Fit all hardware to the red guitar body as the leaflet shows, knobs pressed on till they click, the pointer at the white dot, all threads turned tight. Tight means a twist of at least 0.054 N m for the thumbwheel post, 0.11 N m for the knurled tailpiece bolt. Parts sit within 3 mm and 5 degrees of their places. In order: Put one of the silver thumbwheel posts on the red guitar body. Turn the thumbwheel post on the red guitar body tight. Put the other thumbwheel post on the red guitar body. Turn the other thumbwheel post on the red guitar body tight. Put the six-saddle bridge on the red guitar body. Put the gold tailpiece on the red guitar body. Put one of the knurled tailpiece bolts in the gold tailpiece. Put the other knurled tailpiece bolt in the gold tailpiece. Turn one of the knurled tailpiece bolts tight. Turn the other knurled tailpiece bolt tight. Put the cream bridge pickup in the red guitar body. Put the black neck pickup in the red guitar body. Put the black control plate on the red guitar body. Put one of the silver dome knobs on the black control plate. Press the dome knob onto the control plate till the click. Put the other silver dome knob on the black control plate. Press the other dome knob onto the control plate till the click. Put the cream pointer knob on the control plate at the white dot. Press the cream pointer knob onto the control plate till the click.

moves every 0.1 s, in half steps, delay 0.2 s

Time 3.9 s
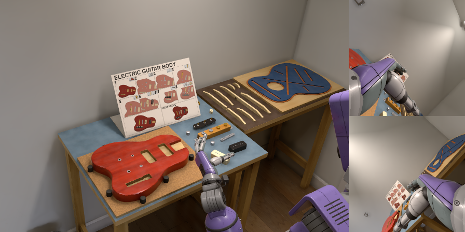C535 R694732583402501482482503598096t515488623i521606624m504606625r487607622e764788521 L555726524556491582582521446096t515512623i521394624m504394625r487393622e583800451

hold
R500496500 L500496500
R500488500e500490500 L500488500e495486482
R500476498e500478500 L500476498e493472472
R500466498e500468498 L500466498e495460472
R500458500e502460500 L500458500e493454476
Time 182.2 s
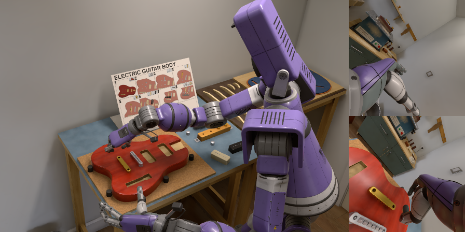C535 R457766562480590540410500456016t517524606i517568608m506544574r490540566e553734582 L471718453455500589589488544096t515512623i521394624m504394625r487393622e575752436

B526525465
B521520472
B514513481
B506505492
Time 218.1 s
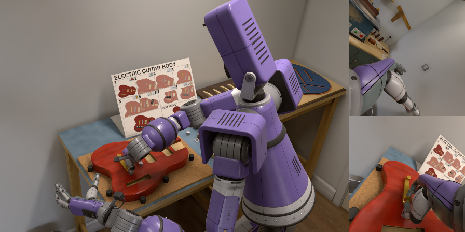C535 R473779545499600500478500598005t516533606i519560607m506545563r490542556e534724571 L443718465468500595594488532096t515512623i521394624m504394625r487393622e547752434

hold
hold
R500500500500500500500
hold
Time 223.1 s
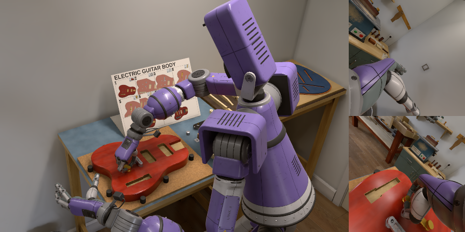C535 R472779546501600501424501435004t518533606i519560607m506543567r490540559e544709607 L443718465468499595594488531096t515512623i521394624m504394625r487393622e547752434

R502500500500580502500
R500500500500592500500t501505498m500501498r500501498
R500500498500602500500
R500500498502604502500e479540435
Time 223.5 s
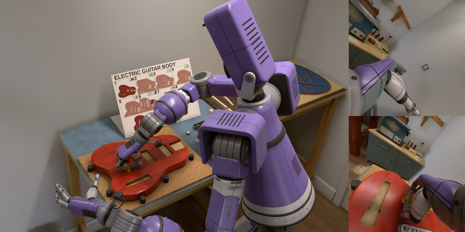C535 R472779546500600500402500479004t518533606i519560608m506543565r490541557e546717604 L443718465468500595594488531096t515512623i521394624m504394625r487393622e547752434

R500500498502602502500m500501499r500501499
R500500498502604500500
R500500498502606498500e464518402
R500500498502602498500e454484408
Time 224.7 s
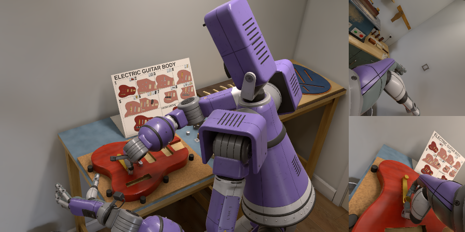C535 R473779545499600501482499598005t516532606i519560608m506545563r490543555e533721570 L443718465468499595594488531096t515512623i521394624m504394625r487393622e547752434

hold
Rt503506497
hold
hold
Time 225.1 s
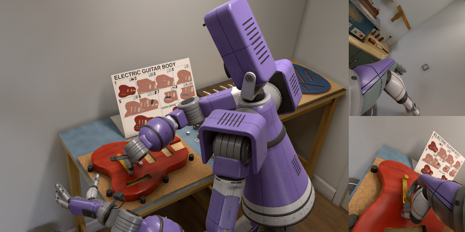C535 R473779545498600501482499598005t516533606i519560608m506545563r490543555e533722571 L443718465468500595594488531096t515512623i521394624m504394625r487393622e547752434

R500500500500500500500
hold
hold
hold
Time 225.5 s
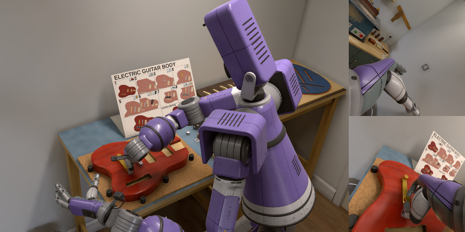C535 R473779545497600501482499598005t517533606i519560608m506545563r490543555e533722571 L443718465468500595594488531096t515512623i521394624m504394625r487393622e547752434

R498500502500500496500t502504498i500496498
R496500502498496494500t500501500i500499500e494488502
R496498502498478494500t500499500i500501500
R498500504500454496500t500498500i500501500
R498500504500426498500t500498499i500502499
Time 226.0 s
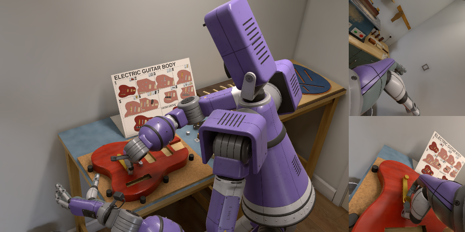C535 R473779545499600500470500595007t517532607i518562609m506545563r490543555e533720573 L443718465468499595594488531096t515512623i521394624m504394625r487393622e547752434

R498500504500406498500t500497500i500503500e518476589
R500500504500398498500
R500500504500396498500t500498500e526466589
R500502502500394498500
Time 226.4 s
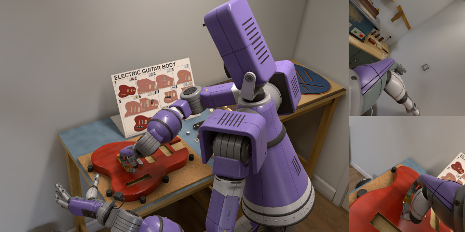C535 R472779545499600500422499562011t517528607i518564608m506545563r490543555e537717590 L443718465468499595594488531096t515512623i521394624m504394625r487393622e547752434

R498500502500394498500
R498500500500394496500t500501500m500499504r500498504e518452555
R500500500500396496500i499501500m500498507r500497506
R498498502498416500500m500498508r500498508e495446518
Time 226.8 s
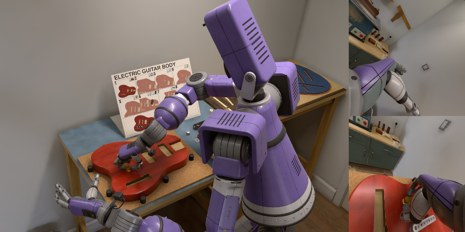C535 R472779545500600501401501488012t517528606i518565608m506545564r490542556e542708604 L443718465468500595594488531096t515512623i521394624m504394625r487393622e547752434

R496498502496438500500m500500506
R496498500498446500500m500501504r500500504
R496498500500448500500t501500500i500500499m500501503r500500503
R496498500500448500500m500500502
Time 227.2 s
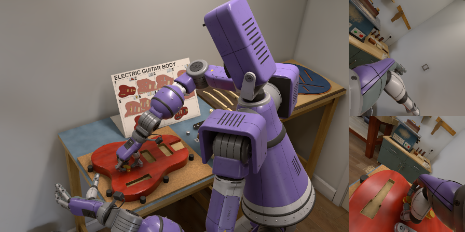C535 R472779545500600501421501439011t517529606i517566608m506544572r490540564e540699606 L443718465468500595594488531096t515512623i521394624m504394625r487393622e547752434

R498498498500446500500e508554490
R500500498500444500500e509570482
R500502500500438498500e499568466
R498502500500420498500
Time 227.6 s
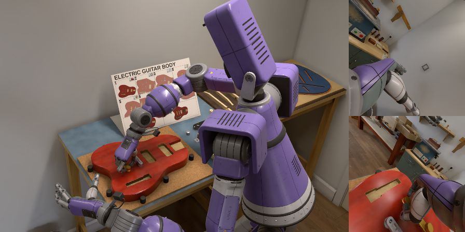C535 R471779545500600501451501413011t518528606i518566607m506543574r490540566e541707603 L443718465468500595594488531096t515512623i521394624m504394625r487393622e547752434

R500500498500412500500
R500496496498432500500
R502500498500460500500
R500500500502482500500
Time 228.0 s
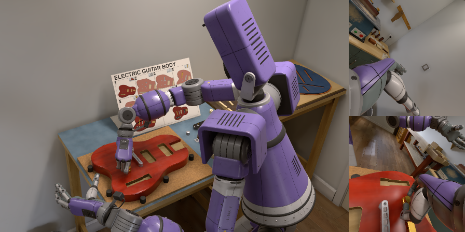C535 R472779545500600499508499400011t518528606i518566607m506543574r490540566e534713589 L443718465468500595594488532096t515512623i521394624m504394625r487393622e547752434

hold
hold
hold
R500500500t500504500i501496500
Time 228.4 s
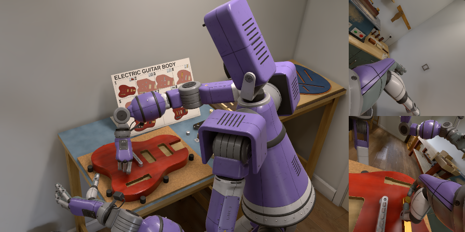C535 R472779545500600500513500401011t518528606i518566607m506543574r490540566e533712585 L443718465468500595594488531096t515512623i521394624m504394625r487393622e547752434

Rt500505500
R500500502500502500500i501495500
R500500500500506500500t500498500i500495500
R500500500502524500500t500498500i500499500
R500500502502544502500t500501498i500498498m500500499r500500499
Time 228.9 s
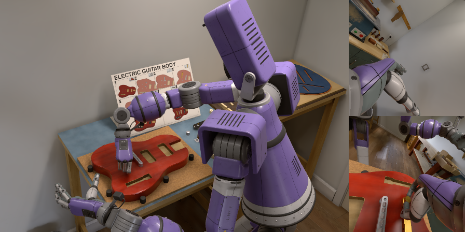C535 R472779545500600500512500401006t518532607i518562608m506543574r490540566e533712586 L443718465468500595594488531096t515512623i521394624m504394625r487393622e547752434

R500500504500568502500t500505497i500497497m500500497r500500497
R500502504500584500500t501506497i501495497
R500500504498584500500t501505498i501494498m500500497r500500497e533482559
R502500502498576502500m500500497r500500497
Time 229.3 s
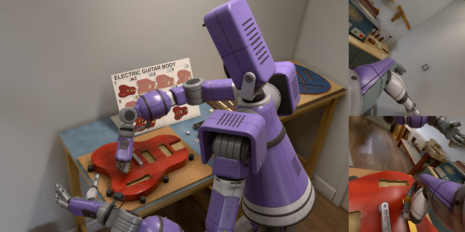C535 R472779545501600502465502406005t517532605i518561607m506544572r490540564e541713600 L443718465468500595594488531096t515512623i521394624m504394625r487393622e547752434

R502500502498570502500m500500497e519486531
R502500502498568500500m500500497r500500497
R502500500500568500500m500500497r500501497
R502502500502570502500
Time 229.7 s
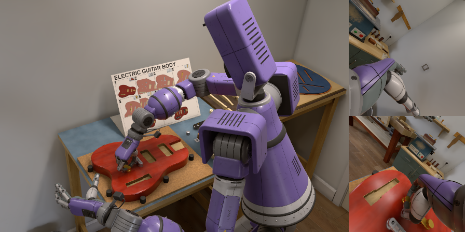C535 R472779546501600501426501433005t518532606i518561607m506544569r490540561e545710607 L443718465468500595594488531096t515512623i521394624m504394625r487393622e547752434

R502500500500582502500m500500497r500501497
R502500500500596502500
R500500500502602500500
R500500498502602500500t500504498m500501498r500501499e475540431
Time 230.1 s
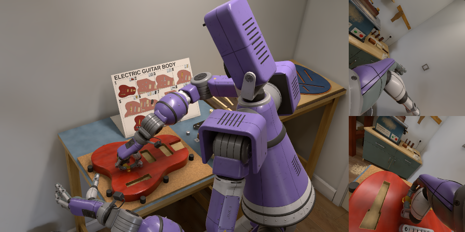C535 R472779546500600500401500485005t518533606i518561607m506544565r490541557e547718603 L443718465468500595594488531096t515512623i521394624m504394625r487393622e548752434

R500500498502602502500
R500500500502602500500
R500500500502604498500e464508404
R500500498502598498500e454474412
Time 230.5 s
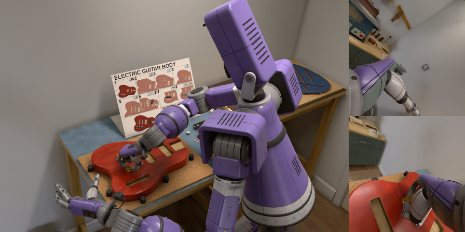C535 R473779546499600499419500558005t517532606i518560607m506545563r490542556e541727587 L443718465468500595594488531096t515512623i521394624m504394625r487393622e547752434

R500500498502582500500e459462428
R500500500502562500500e470468447
R500500500502534498500
hold
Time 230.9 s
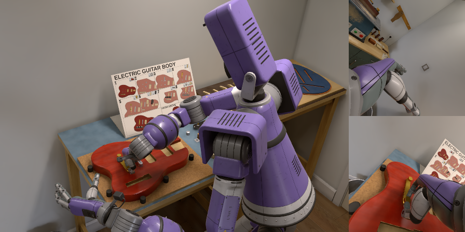C535 R473779545499600500472500596005t516532606i518560608m506545563r490542556e533721572 L443718465468500595594488532096t515512623i521394624m504394625r487393622e547752434

R498500502500502498500
hold
R500500500500500500500
hold
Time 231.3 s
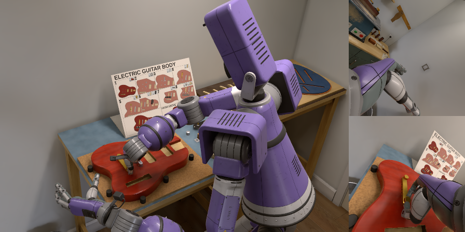C535 R473779545499600500482500598005t516532606i518560608m506545563r490542556e533721571 L443718465468499595594488531096t515512623i521394624m504394625r487393622e548752434

hold
hold
R500500500500500500500
hold
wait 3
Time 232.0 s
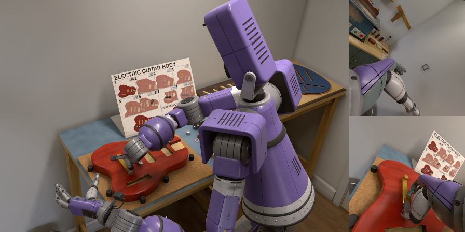C535 R473779545499600500482499598005t517532606i518560608m506545563r490542556e533721571 L443718465468500595594488531096t515512623i521394624m504394625r487393622e547752434

R498500500500500498500t501502499i501497499
R498500502500496498500t499500500i500499500
R498500502500476498500t500499500i500501500
R498500504500454498500t500498500i499502500
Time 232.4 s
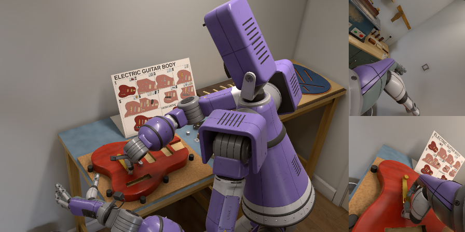C535 R473779545499600500481499598006t517532606i518561608m506545563r490542556e533721571 L443718465468500595594488531096t515512623i521394624m504394625r487393622e547752434

R498500504500428500500t501497500i500502500
R498500504500408500500t500497500i500502500e518478589
R498500504500398498500
R498500502498396498500e526468589
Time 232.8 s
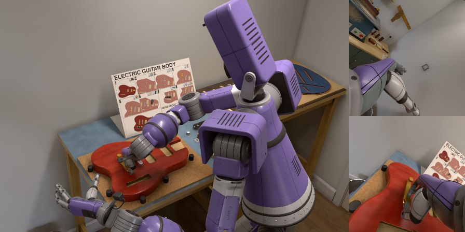C535 R473779546500600501435499576010t517529607i518563608m506545563r490542556e536718585 L443718465468499595594488531096t515512623i521394624m504394625r487393622e547752434

R498500500498394498500
R498500500498394498500e527460571
R500500500498394498500t501501500i500501500m500499505r500499504
R500500498498398500500m500500506r500498506e506442536
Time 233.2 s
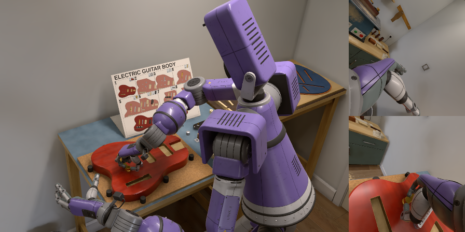C535 R472779546501600501401500517011t516528607i518564608m506545563r490542556e541711602 L443718465468499595594488531096t515512623i521394624m504394625r487393622e547752434

R498498498498418500500m500500506r500498508e491436516
R496496500498438500500m500500506
R498500500498446500500m500499505r500500504
R498498502498448500500
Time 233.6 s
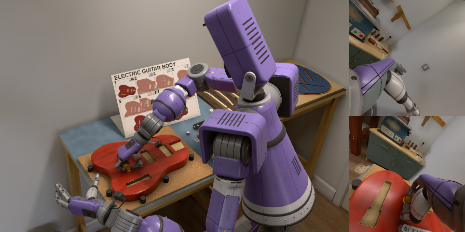C535 R472779545500600502412501452011t517529607i518565608m506544569r490540563e541700606 L443718465468500595594488531096t515512623i521394624m504394625r487393622e547752434

R496498500498450500500m500500502
R496498496498448500500e506550492
R500500496500446498500e509568484
R500500500500442500500e503564472
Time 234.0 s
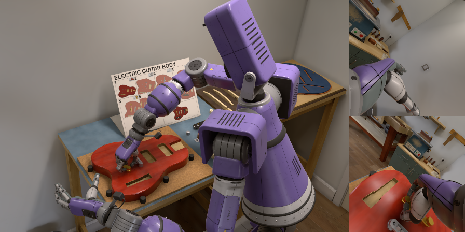C535 R471779545500600501437501422010t517529607i518565608m506543574r490540566e540702604 L443718465468500595594488531096t515512623i521394624m504394625r487393622e547752434

R500502500500424500500e484554443
R500502498500410500500
R502500496500428500500
R502500496502454500500
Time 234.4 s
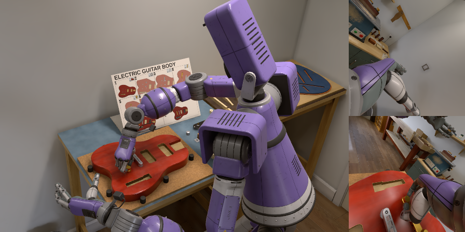C535 R472779545500600500483500401010t517529607i518565608m506544574r490540566e537713593 L443718465468500595594488532096t515512623i521394624m504394625r487393622e547752434

R500500500502478500500
hold
hold
hold
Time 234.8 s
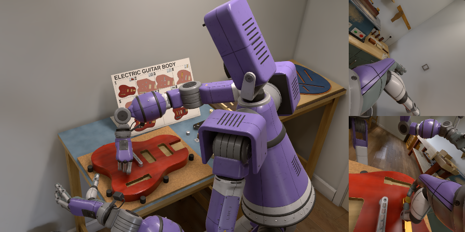C535 R472779545500600500513500401010t517529607i518565608m506544574r490540566e533712585 L443718465468500595594488531096t515512623i521394624m504394625r487393622e547752434

Rt500505500i500495500
hold
R500500500500502500500i500494500
R500500500500506500500t500499499i500499499
R500502500500522500500t501501498i501497498m500500499
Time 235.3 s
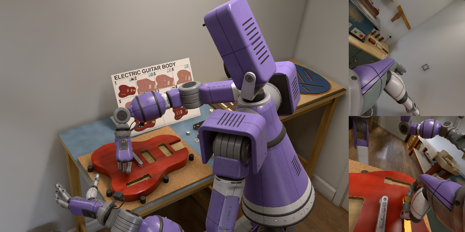C535 R472779545500600500513500401006t517532607i518562609m506544574r490540566e533712586 L443718465468500595594488531096t515512623i521394624m504394625r487393622e547752434

R500502502500544500500t501504497i501495496m500500497r500500497
R500500504500568500500t501506497i501494497e537500572
R500500504500584500500m500500497r500500497
R502500504500584502500t501505498i501494498m500500497r500500497
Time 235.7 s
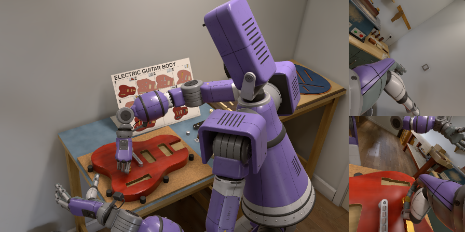C535 R471779545500600501481501402005t518532606i518561607m506544571r490541563e538713596 L443718465468500595594488531096t515512623i521394624m504394625r487393622e547752434

R502500502500574502500m500500497
R502500502498568500500m500500497r500500497
R502500500498568500500
R502500500500568500500m500500497r500501497e514514509
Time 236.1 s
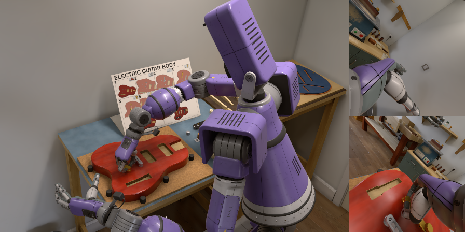C535 R472779546501600501431501428005t518533606i518561608m506544568r490541560e544709606 L443718465468500595594488531096t515512623i521394624m504394625r487393622e548752434

R502500500500568502500
R502500500500580502500
R502500500502594502500m500501498r500501498
R500500498502600502500e484544449
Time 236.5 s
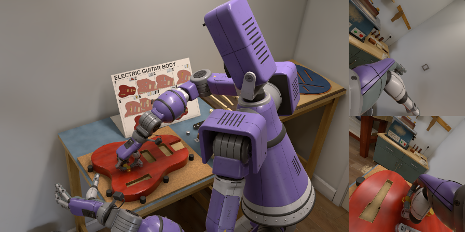C535 R472779546501600500406501467004t518533606i518561608m506544565r490541558e547715606 L443718465468500595594488531096t515512623i521394624m504394625r487393622e548752434

R500500498502600500500
R500498498502602500500
R500498498502602500500e470526411
R500500498502604500500e466510404
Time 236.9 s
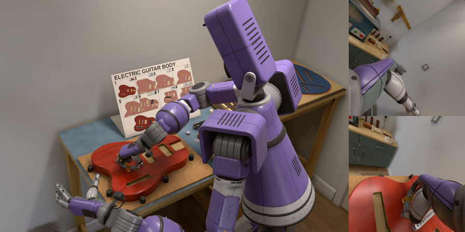C535 R473779546500600500412500548005t517532606i518560608m506545564r490542556e543724593 L443718465468500595594488531096t515512623i521394624m504394625r487393622e547752434

R500500498502600500500e456482408
R498500498502584500500e459468424
R498498500502564498500e471474441
R498498500502538498500
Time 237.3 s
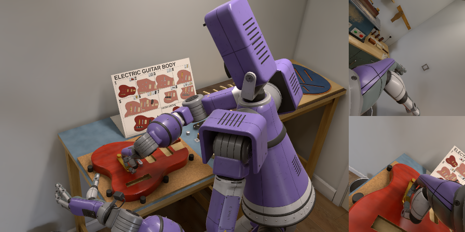C535 R473779545499600500460500591005t517532606i518560608m506545564r490542556e535722575 L443718465468500595594488532096t515512623i521394624m504394625r487393622e548752434

hold
hold
hold
R500500500500500500500
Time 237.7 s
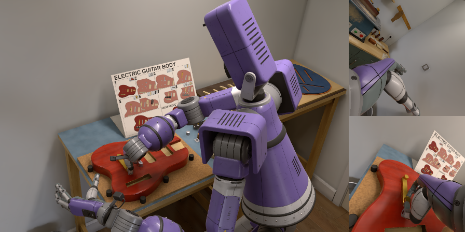C535 R473779545500600500482500598005t517532606i518560608m506545564r490542556e533721570 L443718465468500595594488531096t515512623i521394624m504394625r487393622e547752434

hold
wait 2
R500500500500500500500
hold
hold
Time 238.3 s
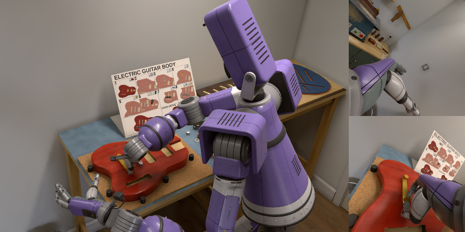C535 R473779545499600500482499598005t517533606i518560608m506545564r490542556e533721571 L443718465468500595594488531096t515512623i521394624m504394625r487393622e547752434

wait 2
R498500500t501503499i501496498
R496498502500496498500t500501500i500499500
R496498502500476498500t500499500i500501500
R496500502500454498500t500498500i500502500
R498500504500428500500t501497500i500502499
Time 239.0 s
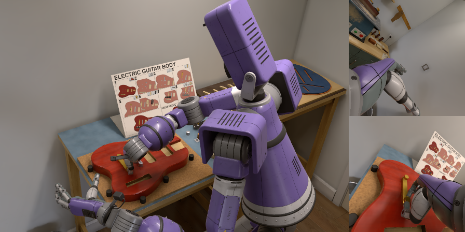C535 R473779545500600500474500597006t517532607i518561609m506545564r490542556e533721572 L443718465468499595594488531096t515512623i521394624m504394625r487393622e548752434

R498500504500408500500t500497501i499503500e518478591
R498500504500398498500t500497500
R498500502500396498500t500498499i500501500
R500500500498394498500e530464583
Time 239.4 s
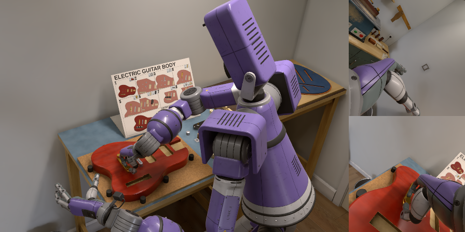C535 R472779546500600501416500554012t517528607i517565608m506545564r490542556e537717589 L443718465468499595594488531096t515512623i521394624m504394625r487393622e547752434

R500500500498396498500t500501499i500501499m500499503r500499502
R498500500498396500500t500502500i500501500m500499506r500499505e520454557
R500502498498398498500m500499507r500499505
R498498500498418500500m500500506r500499506e491438516
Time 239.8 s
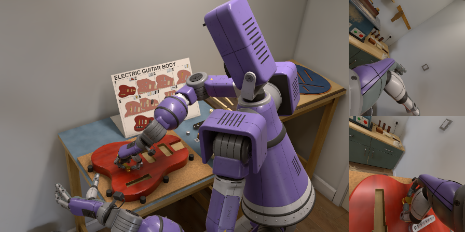C535 R472779546500600502401501487011t517528606i518565608m506544566r490541558e542709604 L443718465468500595594488531096t515512623i521394624m504394625r487393622e548752434

R496498502496438500500m500500505r500499505
R498498500498446498500r500499504
R498500500498448500500r500500503
R496498500498450500500
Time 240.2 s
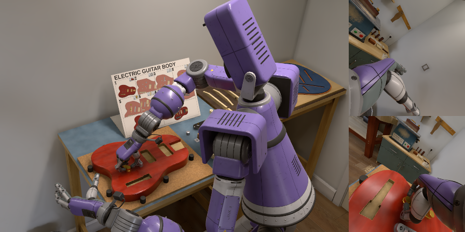C535 R472779545501600501421501439010t517529606i518565608m506543573r490540565e540698605 L443718465468500595594488531096t515512623i521394624m504394625r487393622e547752434

R498498498500448500500e508552492
R500498498500444500500e509566486
R500502500500438500500e501566470
R500502498500422500500e481554439
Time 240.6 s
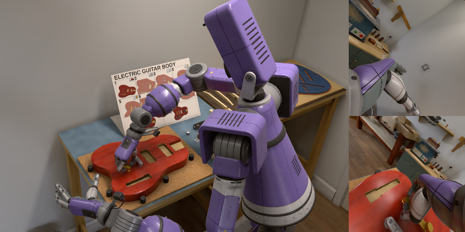C535 R471779545500600501456501410010t517529606i518565608m506543574r490540566e541706603 L443718465468500595594488531096t515512623i521394624m504394625r487393622e548752434

R500500498500412500500
R502502496500430500500
R502502496500458500500
R500500500502480500500
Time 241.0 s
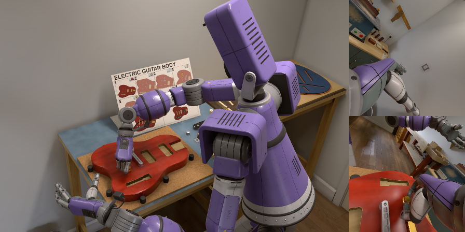C535 R472779545500600500504500400010t517529606i518565608m506543574r490540566e535713589 L443718465468500595594488532096t515512623i521394624m504394625r487393622e548752434

hold
hold
Ri500499500
Rt500505500i500495500
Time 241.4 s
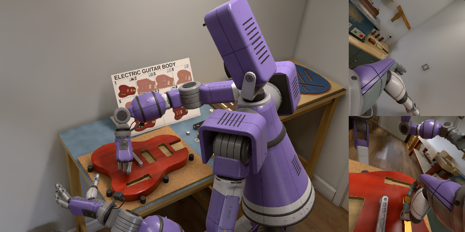C535 R472779545500600500513500401010t517529606i518565608m506543574r490540566e533712585 L443718465468500595594488531096t515512623i521394624m504394625r487393622e548752434

R500500500500502500500
Ri501495500
R500500500500506500500t500498500i500499500
R500502500500522500500t500500499i500497498r500500499
R500502500500544500500t501503498i501495497m500500497r500500497
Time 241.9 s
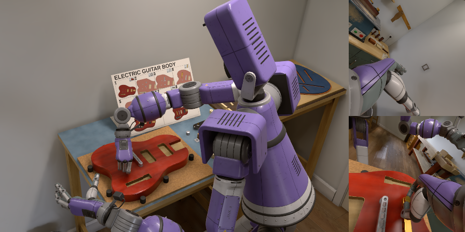C535 R472779545500600500512500401006t517532607i518562609m506543574r490540566e533713586 L443718465468500595594488531096t515512623i521394624m504394625r487393622e547752434

R500500504500568500500t501506497i501494497e539500574
R500500504500582500500m500500497r500500497
R500500504500584502500t501506498i501494498m500500497r500500497
R502500502500574502500m500500497
